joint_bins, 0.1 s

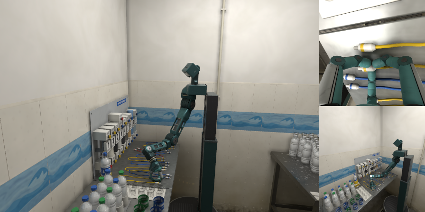R joints -49 29 63 48 -95 96, 292 395 -1, -17 1 -98, 73 -67 -14, 11, tips 0 -11 135, 9 5 134, -17 10 136. Torso joints 708. Base. Camera 140 1747 849, 11 -97 -20, -99 -11 1

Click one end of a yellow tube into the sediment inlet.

129 129 137 126 122 129 0 128 128 128 128 128 128 128 128 128 128 128 128 128
